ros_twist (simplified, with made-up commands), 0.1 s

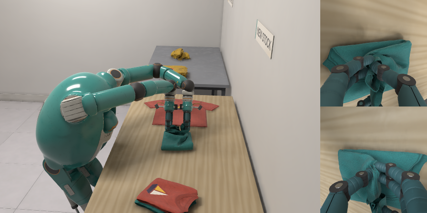R 414 184 69, 6 -43 -90, -14 89 -44, 0, tips 0 -7 145, 12 10 146, -12 11 146. L 513 207 69, 7 -42 -91, 14 -90 42, 0, tips 0 3 144, 12 -8 147, -12 -13 143. Base. Camera 791 -1546 945, -22 89 -39, 97 24 1

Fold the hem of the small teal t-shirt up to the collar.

right_twist: {linear: {x: -0.011, y: 0.053, z: -0.021}, angular: {x: 0.26, y: 0.04, z: -0.01}}
right_gripper: {position: 0.000}
right_thumb: {thumb_x: 0.000, thumb_y: 0.000, thumb_z: 0.000}
right_index: {index_x: 0.000, index_y: 0.000, index_z: 0.000}
right_middle: {middle_x: 0.000, middle_y: 0.000, middle_z: 0.000}
left_twist: {linear: {x: -0.005, y: 0.053, z: -0.019}, angular: {x: 0.27, y: 0.03, z: 0.00}}
left_gripper: {position: 0.000}
left_thumb: {thumb_x: 0.000, thumb_y: 0.000, thumb_z: 0.000}
left_index: {index_x: 0.000, index_y: 0.000, index_z: 0.000}
left_middle: {middle_x: 0.000, middle_y: 0.000, middle_z: 0.000}
cmd_vel: {linear: {x: 0.000, y: 0.000}, angular: {z: 0.00}}
